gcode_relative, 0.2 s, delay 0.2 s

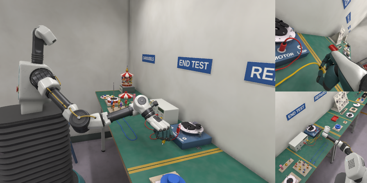R 478 -720 853, 7 -20 -98, 21 -95 21, 3, tips 17 33 107, 18 58 108, 7 44 66, -10 42 58, -22 41 53. Base. Camera -52 -1199 1281, 58 78 -25, 81 -59 3

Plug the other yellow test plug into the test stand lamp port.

G91 G1 X15.1 Y-8.7 Z4.6 A2.3 B-7.8 C-1.7 S0.0
